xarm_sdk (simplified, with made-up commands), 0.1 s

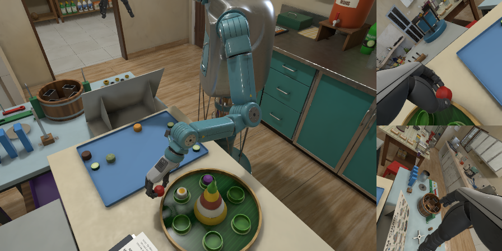R 504 35 479, 0 0 -100, 100 0 0, 96, tips 15 -12 123, 21 106 124, 4 106 125. L 329 624 82, 2 0 -100, -75 -66 -2, 29, tips 15 -25 124, 22 -69 125, 4 -69 125. Base. Camera 240 1146 813, -2 -76 -65, -100 3 0
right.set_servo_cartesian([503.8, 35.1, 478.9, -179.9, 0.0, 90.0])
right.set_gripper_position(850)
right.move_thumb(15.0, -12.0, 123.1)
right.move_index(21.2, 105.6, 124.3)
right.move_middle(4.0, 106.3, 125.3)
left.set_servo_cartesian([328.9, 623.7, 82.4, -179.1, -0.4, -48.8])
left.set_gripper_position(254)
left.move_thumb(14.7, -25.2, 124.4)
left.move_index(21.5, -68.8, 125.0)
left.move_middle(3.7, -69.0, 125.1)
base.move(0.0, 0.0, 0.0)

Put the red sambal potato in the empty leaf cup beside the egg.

right.set_servo_cartesian([503.8, 35.1, 478.6, -179.9, 0.0, 90.0])
left.set_servo_cartesian([300.8, 661.5, 82.4, -179.5, 0.0, -38.8])
left.set_gripper_position(121)
left.move_thumb(16.6, -36.1, 122.3)
left.move_index(20.9, -63.0, 124.2)
left.move_middle(3.8, -65.5, 124.1)
